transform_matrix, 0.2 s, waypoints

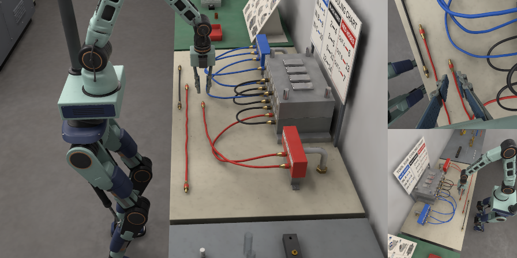R 425 61 108, 0 7 -100, 100 0 0, 24. Base. Camera 384 -1483 1095, 0 79 -61, 100 -2 -3
matrix: -0.004 1.000 0.004 0.425 0.997 0.003 0.071 0.061 0.071 0.004 -0.997 0.108; gripper: 0.024
base: 0.000 0.000 0.000

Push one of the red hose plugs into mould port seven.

matrix: -0.004 1.000 0.010 0.423 0.997 0.003 0.080 0.055 0.080 0.011 -0.997 0.067
